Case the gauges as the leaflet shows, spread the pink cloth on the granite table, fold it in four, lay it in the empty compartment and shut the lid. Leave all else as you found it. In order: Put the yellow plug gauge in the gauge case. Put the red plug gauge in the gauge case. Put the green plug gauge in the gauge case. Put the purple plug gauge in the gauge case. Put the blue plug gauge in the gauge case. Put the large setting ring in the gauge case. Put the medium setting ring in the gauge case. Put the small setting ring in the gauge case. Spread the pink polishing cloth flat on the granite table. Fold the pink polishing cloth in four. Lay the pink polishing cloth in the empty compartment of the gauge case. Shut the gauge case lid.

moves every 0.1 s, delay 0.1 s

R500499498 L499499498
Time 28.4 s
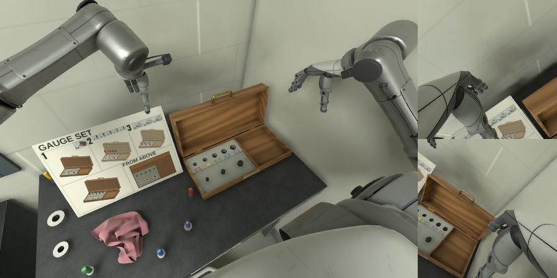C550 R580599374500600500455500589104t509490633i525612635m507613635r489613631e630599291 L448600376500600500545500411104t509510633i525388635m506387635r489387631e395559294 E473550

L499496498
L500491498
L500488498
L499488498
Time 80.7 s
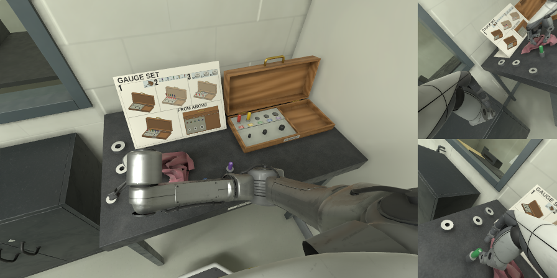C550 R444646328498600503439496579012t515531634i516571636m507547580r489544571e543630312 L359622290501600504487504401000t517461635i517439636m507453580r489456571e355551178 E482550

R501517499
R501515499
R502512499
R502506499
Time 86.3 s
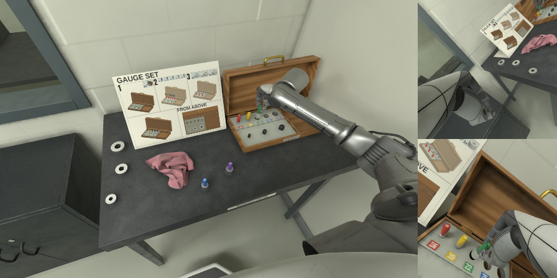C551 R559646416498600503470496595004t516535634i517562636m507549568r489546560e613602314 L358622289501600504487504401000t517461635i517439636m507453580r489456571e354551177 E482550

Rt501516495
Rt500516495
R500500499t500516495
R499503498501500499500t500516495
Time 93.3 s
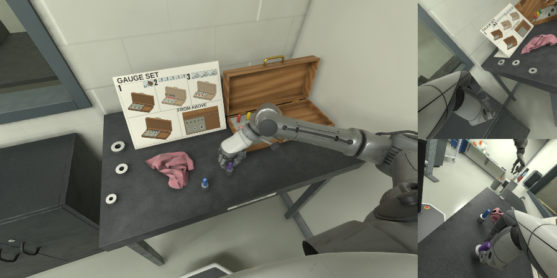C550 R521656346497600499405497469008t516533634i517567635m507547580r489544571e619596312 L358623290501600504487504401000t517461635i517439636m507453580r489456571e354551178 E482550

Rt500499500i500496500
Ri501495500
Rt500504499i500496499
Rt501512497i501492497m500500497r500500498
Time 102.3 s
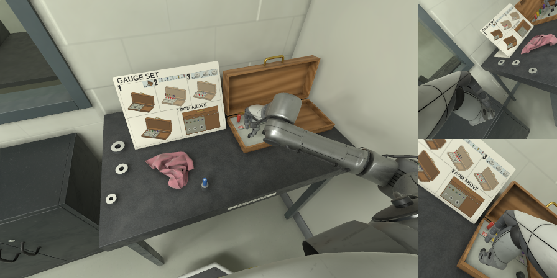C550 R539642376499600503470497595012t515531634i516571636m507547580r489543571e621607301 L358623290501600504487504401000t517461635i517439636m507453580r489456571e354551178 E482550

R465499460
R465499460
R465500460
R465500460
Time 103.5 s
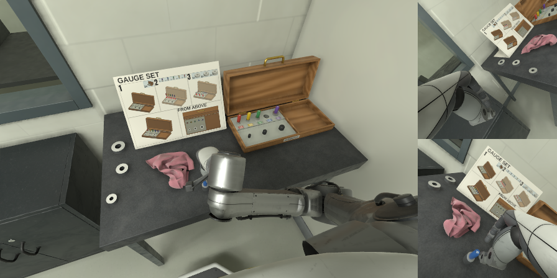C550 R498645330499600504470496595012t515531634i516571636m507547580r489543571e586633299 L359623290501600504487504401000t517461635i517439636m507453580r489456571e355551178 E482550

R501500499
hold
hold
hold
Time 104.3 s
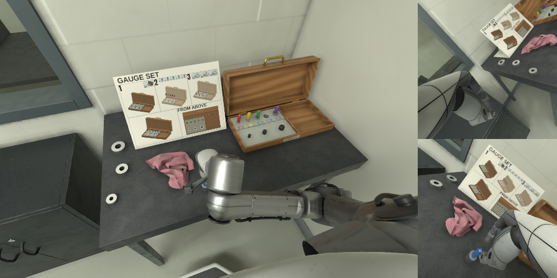C550 R498646329499600503470497595012t515531634i516571636m507547580r489543571e585634299 L359623290501600504487504401000t517461635i517439636m507453580r489456571e354551178 E482550

hold
R502499499
R502502499
R501509500501499500500
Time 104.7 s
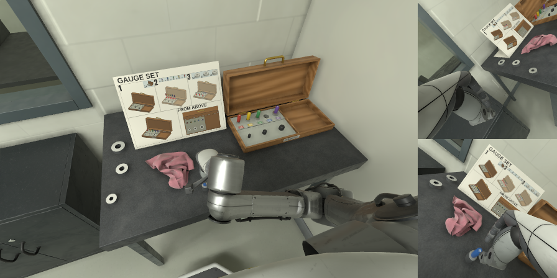C550 R498646330499600503470497595012t515531634i516571636m507547580r489543571e586634298 L359623290501600504487504401000t517461635i517439636m507453580r489456571e355551178 E482550

R501515500
R502517500
R502517499
R502515499
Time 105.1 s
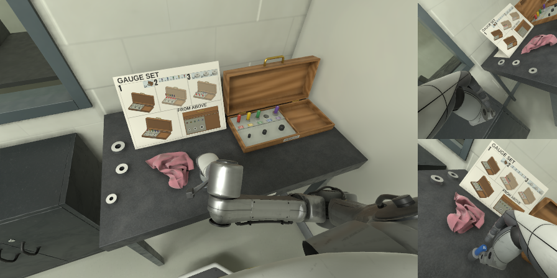C550 R498652330499600504469496595012t515531634i516571636m507547580r489543571e588634296 L359623290501600504487504401000t517461635i517439636m507453580r489456571e354551178 E482550

R501510499
hold
hold
hold
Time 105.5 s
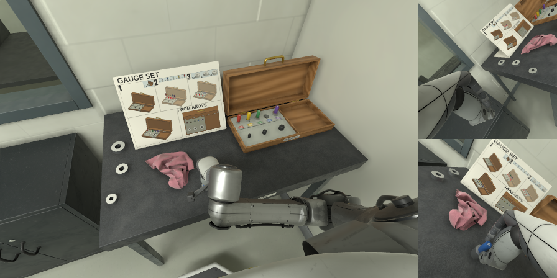C550 R498656330499600504469496595012t515531634i516571636m507547580r489543571e589635294 L358623290501600504487504401000t517461635i517439636m507453580r489456571e354551178 E482550

Rt501504500i501496500
Rt501505500i501494500
Rt501505500
Rt501505500i500494500
Rt501505500i500494500
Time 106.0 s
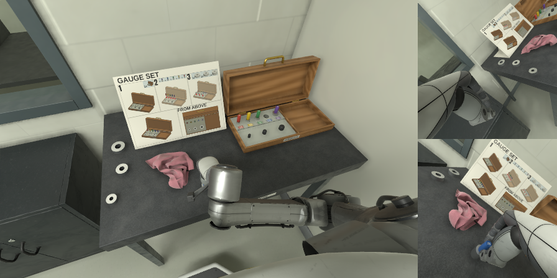C550 R498656330499600504469496595005t516535634i517566636m507547580r489543571e590635294 L358623290501600504487504401000t517461635i517439636m507453580r489456571e354551178 E482550

Rt500501500i500498500
Rt500507497i501493497m500500499r500500499
Rt501514495i502487495m500500496r500500497
Rt502519493i503484493
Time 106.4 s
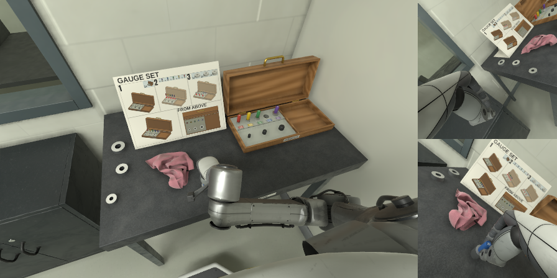C550 R498656330499600504469496595004t516536634i517564636m507547580r489543571e590635294 L358623290501600504487504401000t517461635i517439636m507453580r489456571e354551178 E482550

Rt502518494m500500497r500500497
Rt502517494i503484494m500500497r500500497
Rt501517494m500500497r500500497
Rt501517494m500500497r500500497
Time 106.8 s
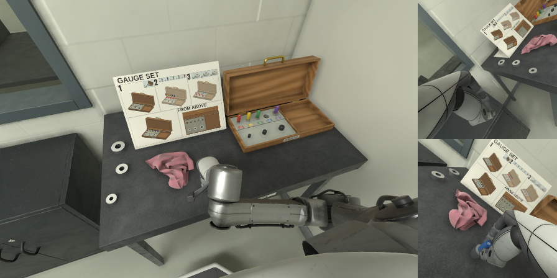C550 R498656330499600504469496595002t516537634i518563635m507547575r489543567e590635294 L358623290501600504487504401000t517461635i517439636m507453580r489456571e354551178 E482550

Rt501517495m500500497r500501497
Rt501516495m500500497r500501497
R502493500t501516495m500500497r500501497e500497506
R503483502t501517494m500500497e498496510
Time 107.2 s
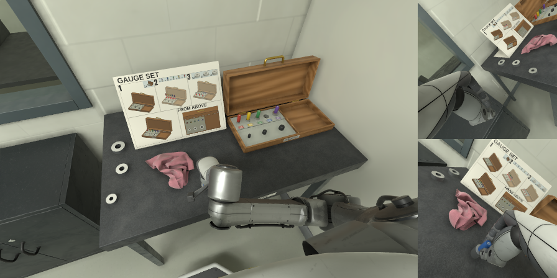C550 R498656330499600504469496595002t516537634i518564635m507547571r489544563e590635294 L358623290501600504487504401000t517461635i517439636m507453580r489456571e354551178 E482550

R511478511t501517494m500501497r500501498e504492513
R523480526t501517494e519484514
R532485537t501516495r500502499e531477513
R535489541t501516495e534474511
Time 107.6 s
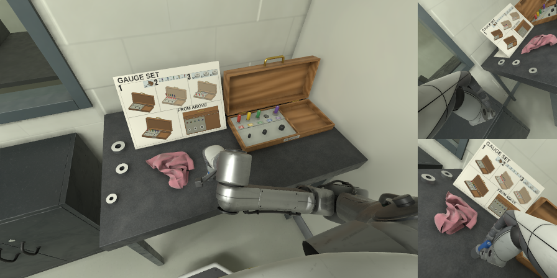C550 R505648338499600504469496595003t516537634i518564635m507548568r489545561e594630298 L359623290501600504487504401000t517461635i517439636m507453580r489456571e355551178 E482550

R536490542t501516495e534473508
R536490541t501517494e532472507
R536490541t501517494e530472505
R536491541t501517494e527473504
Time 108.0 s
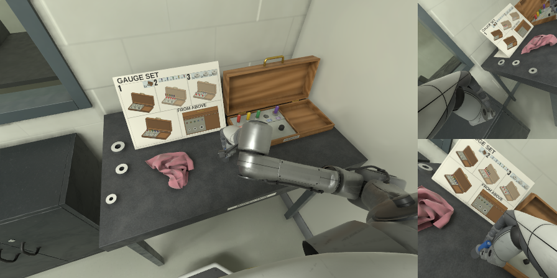C550 R520644356499600503469497595003t516537634i518563635m507548568r489547560e608618302 L358623290501600504487504401000t517461635i517439636m507453580r489456571e354551178 E482550

R536491541t501516495e524473504
R536491541t501516495e521474504
R536491541t501516495e518475504
R536491541t501517494
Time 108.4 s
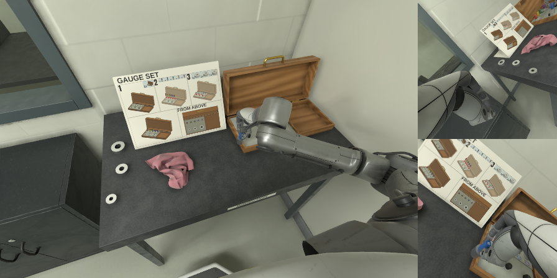C551 R535641375499600503469497595003t516537634i518563635m507548568r489547560e619606304 L358623290501600504487504401000t517461635i517439636m507453580r489456571e354551178 E482550

R535490541t501517494
R535490541t501517494
R535491541t501516494
R535491541t501516495
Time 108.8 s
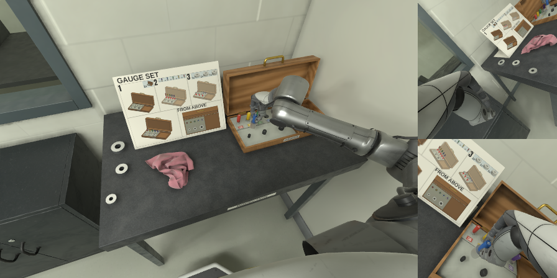C551 R550637393499600503469497595003t516537634i518564635m507548568r489547560e624596307 L358623290501600504487504401000t517461635i517439636m507453580r489456571e354551178 E482550

R536491541t501516495
R535492540t501516495
R531502537t501517494
R524520531t501517494
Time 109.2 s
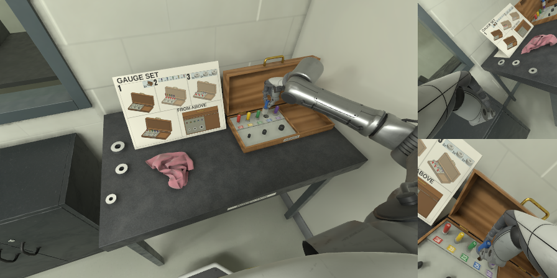C551 R565634411499600503469497595003t516537634i518563635m507548568r489547560e624589311 L358622290501600504487504401000t517461635i517439636m507453580r489456571e354551178 E482550

R515530521t501517494
R506529510t501516494
R501519502t501516494
Rt501516495
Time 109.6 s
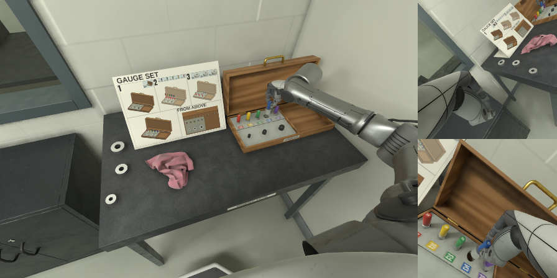C551 R571646419499600503469497595003t516537634i518564635m507548568r489547560e620592314 L358623289501600504487504401000t517461635i517439636m507453580r489456571e354551177 E482550

R499501497t501517495
Rt501517495
Rt501517494
Rt501517494
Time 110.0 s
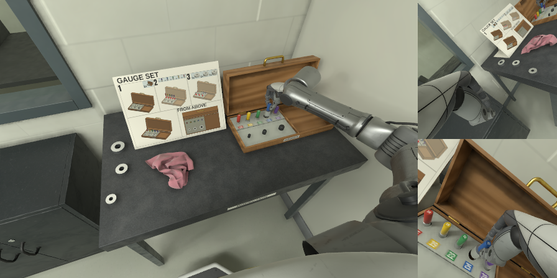C551 R571647419499600504469496595003t516537634i518564635m507548568r489547560e619593314 L358623290501600504487504401000t517461635i517439636m507453580r489456571e354551177 E482550

Rt501517494
Rt501516494
Rt501516494
R499499499t501516494
Rt501516495
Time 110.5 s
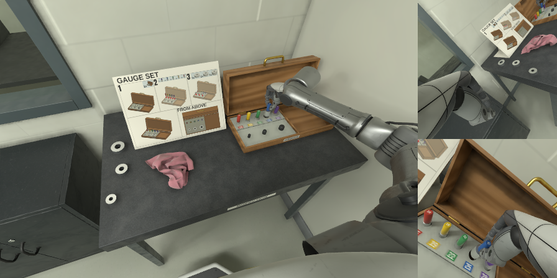C551 R571647419499600504469496595003t516537634i518564635m507548568r489547560e619593314 L358622290501600504487504401000t517461635i517439636m507453580r489456571e354551177 E482550

Rt501516495
R501499499t502516495
R501501498501500501500t502517494
R502503497t502517494
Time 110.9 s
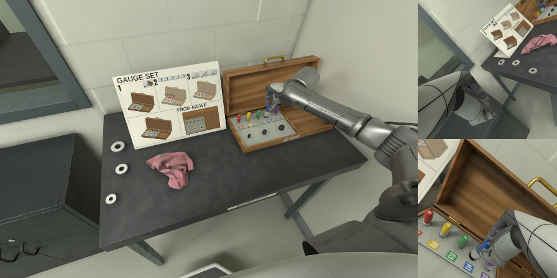C551 R571647419499600504469496595003t516537634i518563635m507548568r489547560e619594314 L358623290501600504487504401000t517461635i517439636m507453580r489456571e354551177 E482550

R502505498501500501500t502517494
R501506499t502517495
R500507499t502516495
R500508499t502516495
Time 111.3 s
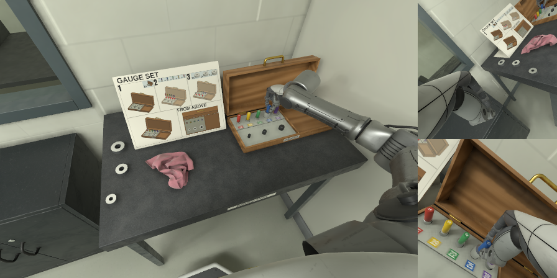C551 R571650419498600505469495595003t516537634i518564635m507548568r489547560e619595313 L358622290501600504487504401000t517461635i517439636m507453580r489456571e354551177 E482550

R501508499t502517494
R501507499t502517494
R500504498t502517494
Rt502516494
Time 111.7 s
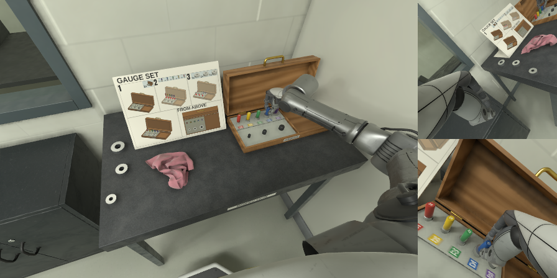C551 R571654419498600505469495595003t516537634i518564635m507548568r489547560e618597313 L358623290501600504487504401000t517461635i517439636m507453580r489456571e354551177 E482550

R500499499t502516494
Rt502516495
Rt501513496i501487496
Rt500504499i500496499
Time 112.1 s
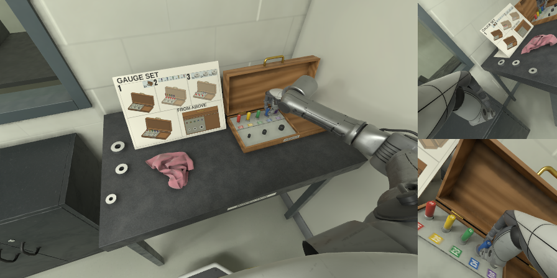C551 R571654419498600505469494595003t516537634i518563635m507548568r489547560e618598313 L358623290501600504487504401000t517461635i517439636m507453580r489456571e354551178 E482550

Rt500500499i500501500
Rt500499500
Ri501501500
Rt500499500i500501500
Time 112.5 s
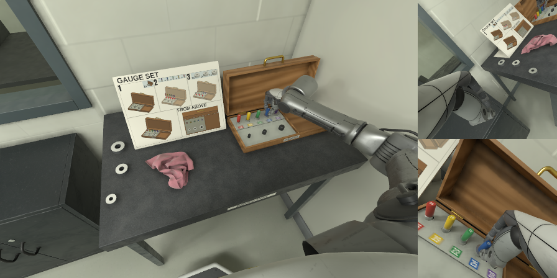C551 R571654419498600505469494595006t516535634i517565636m507548568r489547560e618598313 L358623290501600504487504401000t517461635i517439636m507453580r489456571e354551178 E482550

Rt500498500i500503500
Rt500497500
Rt500498500m500500501r500499501
Ri499501500m500499505r500498505
R501498499m500499504r500499506
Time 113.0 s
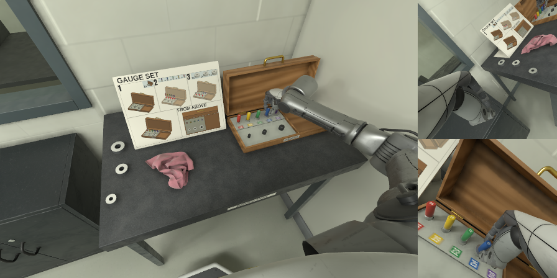C551 R571654419498600505469494595010t516532634i517568636m507548568r489546561e618598313 L358623290501600504487504401000t517461635i517439636m507453580r489456571e354551178 E482550

R501488499m500499508r500499506
R498478498t500498500i500502500m500500505r500499506
R485473491t499495500i500505500m499501504
R471474484t499492500i500508500m499500502r500499503
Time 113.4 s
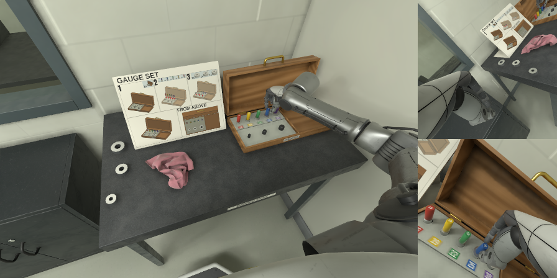C551 R571650419498600505469494595010t516532634i517569636m507547576r489544568e619596313 L358623290501600504487504401000t517461635i517439636m507453580r489456571e354551177 E482550

R460483479500499500500t498490500i499510500m500500502e496502503
R454493478500498500500t498489500i499511500m500500502
R451498480500496500500t498489500i499511500m500500502
R449499482499494500500t498489500i500511500m500500502
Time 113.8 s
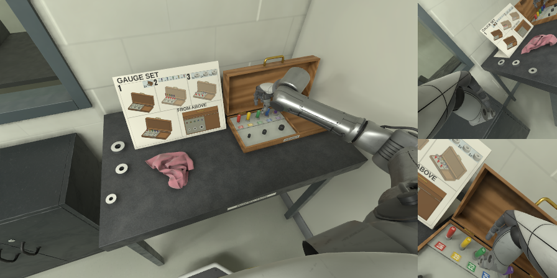C550 R554642411498600506468494595026t514521634i516580636m507547578r489543571e618597314 L358622290501600504487504401000t517461635i517439636m507453580r489456571e354551178 E482550

R449499483499493500500
R449499484500492501500
R449500484500492501500
R450500484499492500500t500499500
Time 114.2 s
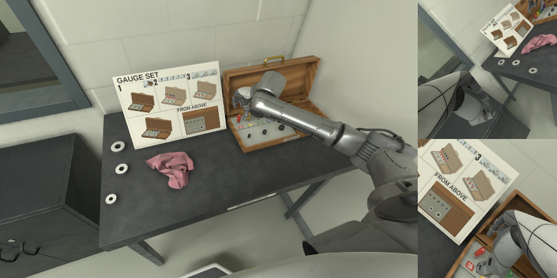C551 R532642404497600505459494591042t512511634i516591636m507547580r489543571e609602318 L358623290501600504487504401000t517461635i517439636m507453580r489456571e354551178 E482550

R449500484499492500500
R450500484500492500500
R450500484500492500500e469506514
R450499484500492500500e468504514
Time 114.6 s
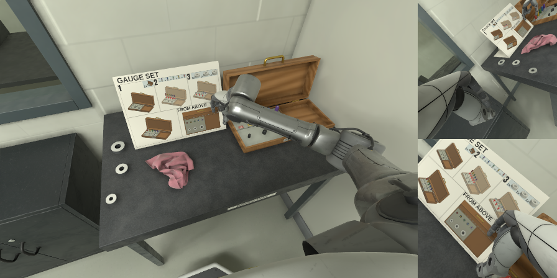C551 R509642397497600504448495585043t512510634i516591636m507547580r489543571e596607324 L358623290501600504487504401000t517461635i517439636m507453580r489456571e354551178 E482550

R450499485500492501500e465505512
R449500484500492501500e463505511
R450500484500493500500
R450499485500493500500
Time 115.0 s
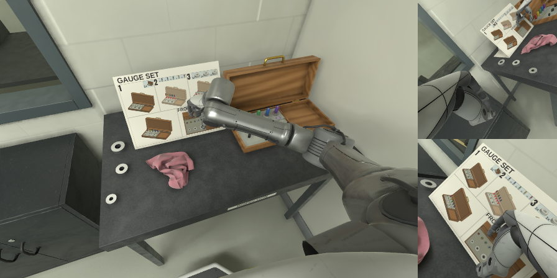C551 R486643391497600504438495578043t512510634i516591636m507547580r489543571e581609329 L358623290501600504487504401000t517461635i517439636m507453580r489456571e355551177 E482550

R450499485500492501500
R450500484500492501500
R450499484500492500500
R450499484500492500500
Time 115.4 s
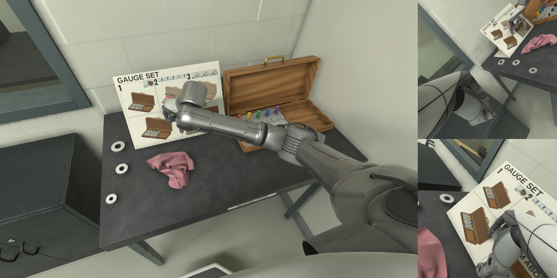C551 R463643384497600503430496571043t512510634i516591636m507547580r489543571e564610333 L359622290501600504487504401000t517461635i517439636m507453580r489456571e355551177 E482550

R450499484500492501500
R450499484500492501500e458492502
R450500485500493500500e457490501
R450501486500493501500e454490498
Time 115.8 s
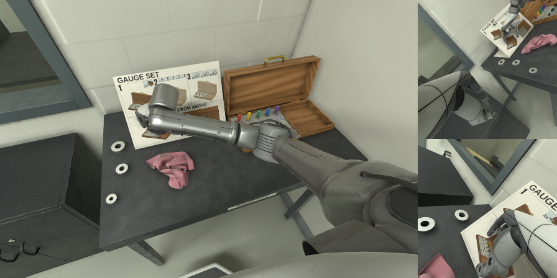C551 R441643378497600502421497562043t512510634i516591636m507547580r489543571e546607334 L359623290501600504487504401000t517461635i517439636m507453580r489456571e355551177 E482550

R450505489500494501500
R451509495500495501500
R453516501
R458521505
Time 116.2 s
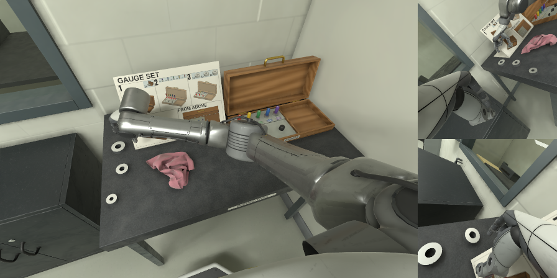C551 R418646374498600501416498554043t512510634i516591636m507547580r489543571e525603332 L359623290501600504487504401000t517461635i517439636m507453580r489456571e355551177 E482550

R472521505
R488518503
R498511502
hold
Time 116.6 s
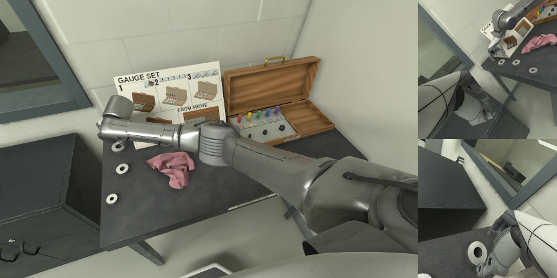C551 R405655375497600500416498553043t512510634i516591636m507547580r489543571e509599326 L359623290501600504487504401000t517461635i517439636m507453580r489456571e356551178 E482550

hold
hold
R501499499
hold
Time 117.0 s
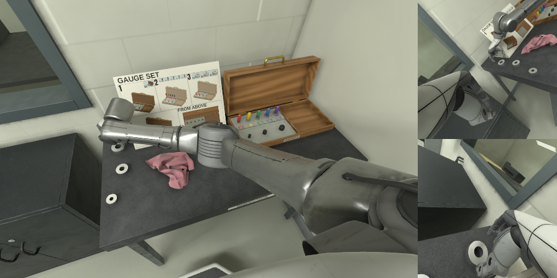C551 R404657376497600501416497554043t512510634i516591636m507547580r489543571e508600325 L359623290501600504487504401000t517461635i517439636m507453580r489456571e355551177 E482550

hold
R503498499
hold
hold
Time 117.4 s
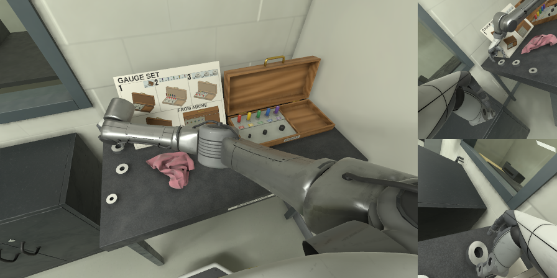C551 R404656376497600501416497554043t512510634i516591636m507547580r489543571e508600325 L359623290501600504487504401000t517461635i517439636m507453580r489456571e355551177 E482550

hold
R501505499501499500500e496495501
R501512499e495493502
R502516500e493495501
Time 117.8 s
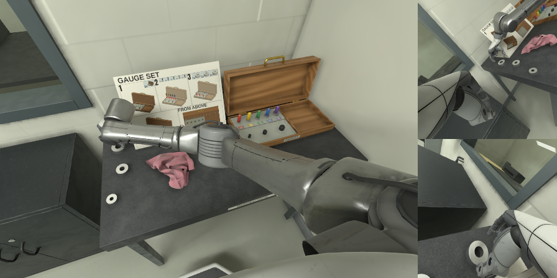C551 R404658376497600502415496553043t512510634i516591636m507547580r489543571e508599326 L359623290501600504487504401000t517461635i517439636m507453580r489456571e355551178 E482550

R501516500500500500500e492495498
R501514499e491496497
R502511499e492498496
R502506499e494499496
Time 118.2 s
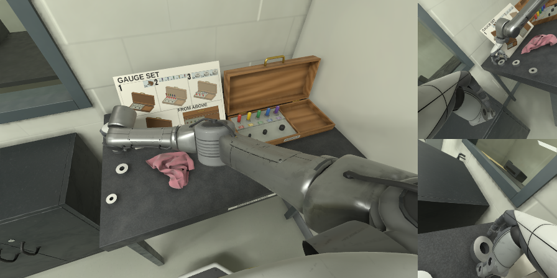C551 R404665376497600502415497553043t512510634i516591636m507547580r489543571e507597326 L359623290501600504487504401000t517461635i517439636m507453580r489456571e355551177 E482550

hold
hold
Ri500499500
Rt500503500i500496500
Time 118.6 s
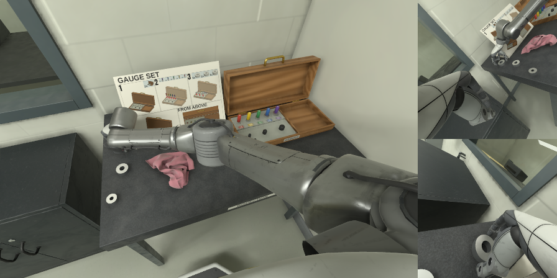C550 R404666376497600502415497553043t512510634i516591636m507547580r489543571e505597326 L359622290501600504487504401000t517461635i517439636m507453580r489456571e355551178 E482550

hold
Ri500496500
Ri500495500
Ri500495500
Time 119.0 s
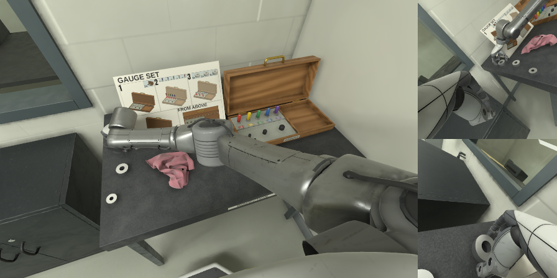C550 R404666376498600501415497553041t512510634i516587636m507547580r489543571e505597326 L359622290501600504487504401000t517461635i517439636m507453580r489456571e355551178 E482550

Rt500499500i500495500
Ri500494500
Ri500498499
Rt500507500i501493499m500500499r500500499
Rt501516499i502485497m500500496r500500497
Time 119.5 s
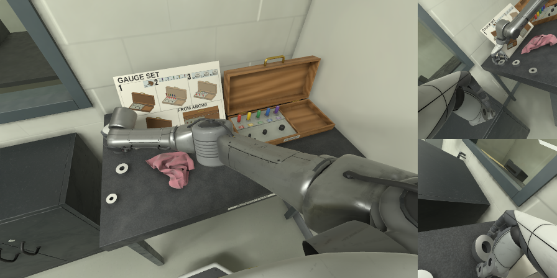C550 R404666376498600501415497553039t512509634i516581636m507547580r489543571e505597326 L359622290501600504487504401000t517461635i517439636m507453580r489456571e355551178 E482550

Rt502526497i503476494
Rt502527496m500500497r500500497
R501501499501500501500t502529496i502477494m500500497r500500497
Rt502529496m500500497r500500497
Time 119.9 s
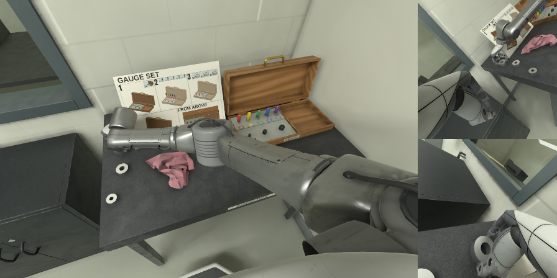C550 R404666376498600501415497553034t512511634i517576635m507547576r489543568e505597326 L359622290501600504487504401000t517461635i517439636m507453580r489456571e355551178 E482550

Rt502529496m500500497r500500497
Rt502529495m500500497r500501497
Rt502529495m500500497r500501497
Rt502529495m500500497r500501497
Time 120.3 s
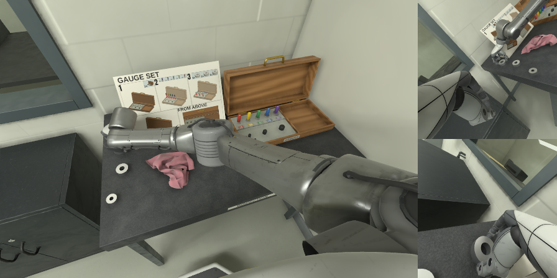C550 R404666376498600502415497553034t512511634i516575635m507547573r489544564e505597326 L359622290501600504487504401000t517461635i517439636m507453580r489456571e355551178 E482550

R502500499t502529495m500500497r500501498
R502491499t502529496m500501497
R505480497t502529496r500502499
R517471489t502528496i504476493
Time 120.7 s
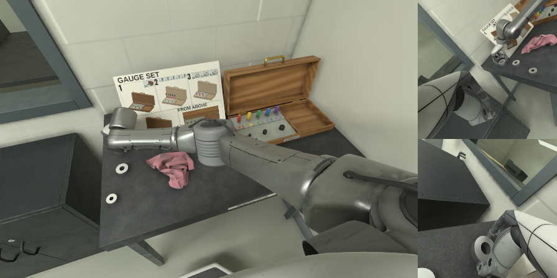C551 R405665376498600502415497553034t512512634i516576635m507548569r489545561e507597327 L359623290501600504487504401000t517461635i517439636m507453580r489456571e355551178 E482550

R531468481t502528496
R543472482t501528495
R548479486t501528495e550503517
R550487495t501527495i502475492e549500514
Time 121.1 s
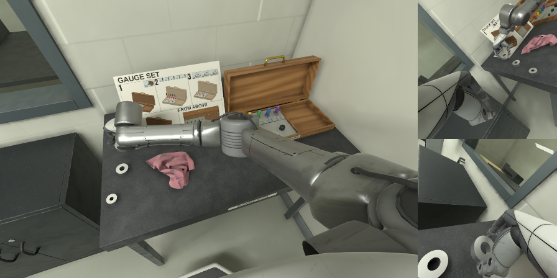C551 R416653370497600503416495553034t512513634i518577636m507548568r489547560e526600335 L359622289501600504487504401000t517461635i517439636m507453580r489456571e355551177 E482550

R552493503t501527495e548500510
R553497508t501527495e548499507
R553498509t502528495e547497505
R554499510t501528495e546496503
